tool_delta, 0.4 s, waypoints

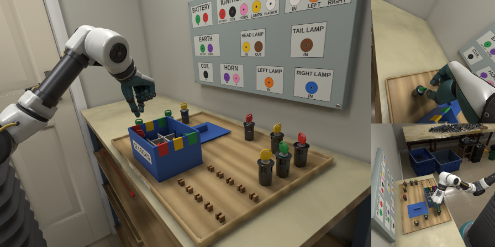R -159 191 651, 1 100 9, 23 -9 97, 6, tips 15 32 124, 16 62 125, 6 43 72, -10 41 65, -22 39 59. Base. Camera 1163, -4 35 93, 99 11 0

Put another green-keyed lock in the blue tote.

R499499500500500500499t500500500i500499500m500500502r500500500l501500501 B500500500
